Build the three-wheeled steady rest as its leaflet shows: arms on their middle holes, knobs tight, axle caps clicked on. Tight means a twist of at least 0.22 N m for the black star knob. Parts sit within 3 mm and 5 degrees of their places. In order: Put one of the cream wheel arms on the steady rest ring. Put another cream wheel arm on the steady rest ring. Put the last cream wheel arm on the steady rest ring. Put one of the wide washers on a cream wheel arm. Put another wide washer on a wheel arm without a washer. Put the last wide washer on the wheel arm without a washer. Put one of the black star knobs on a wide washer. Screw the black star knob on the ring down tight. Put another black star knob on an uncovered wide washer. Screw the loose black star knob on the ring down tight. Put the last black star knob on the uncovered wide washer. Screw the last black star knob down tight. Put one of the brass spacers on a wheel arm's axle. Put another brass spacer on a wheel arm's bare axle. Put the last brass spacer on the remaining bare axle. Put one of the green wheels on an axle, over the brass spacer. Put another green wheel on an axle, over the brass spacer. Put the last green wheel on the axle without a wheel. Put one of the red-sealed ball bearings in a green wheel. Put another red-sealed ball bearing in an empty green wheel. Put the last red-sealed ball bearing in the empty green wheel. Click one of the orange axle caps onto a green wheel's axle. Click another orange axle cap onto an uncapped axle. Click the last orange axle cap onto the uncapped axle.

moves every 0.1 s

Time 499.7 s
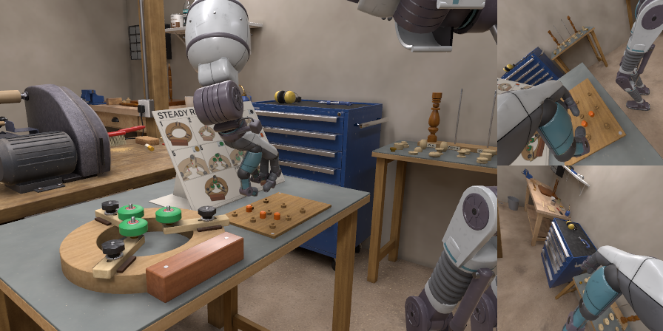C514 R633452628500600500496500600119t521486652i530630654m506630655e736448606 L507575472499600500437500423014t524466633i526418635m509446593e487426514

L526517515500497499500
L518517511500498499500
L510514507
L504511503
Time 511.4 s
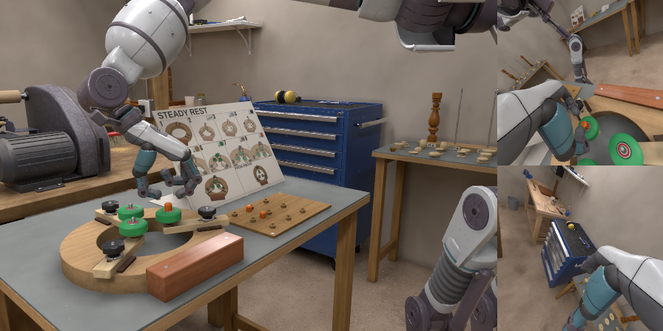C514 R632452628500600500496500600119t521486652i530630654m506630655e736448606 L456567444500600500403500478013t525466633i526418635m509446593e482440506

L514488513500501500500
L523495521500502500500
L531504525499502499500
L537511527499503499500e508487520
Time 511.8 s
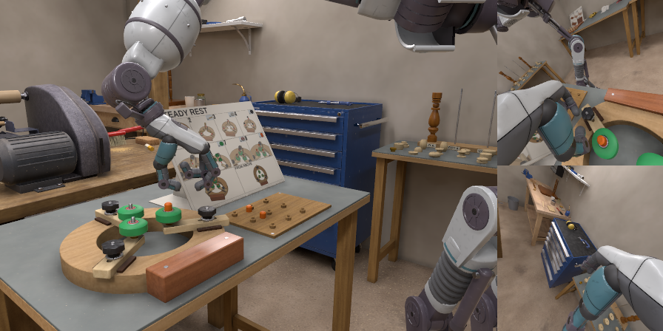C514 R633452628500600500496500600119t521486652i530630654m506630655e736448606 L465565451499600500402499480013t525466633i526418635m509446593e485433513

L541514528500504499500e508489520
L544515527500505500500e508490519
L545515525500505500500
L546514525500505499500
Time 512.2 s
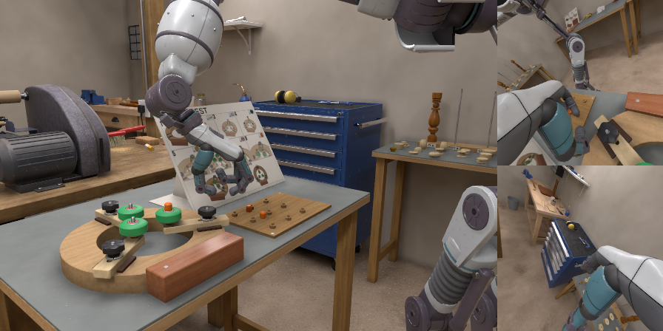C514 R633452628500600500496500600119t521486652i530630654m506630655e736448606 L486573463499600500401499487013t525466633i526418635m509446593e489428521

L546512527500504499500
L543510529500504499500e508491515
L537509529500504499500
L529510525500504499500
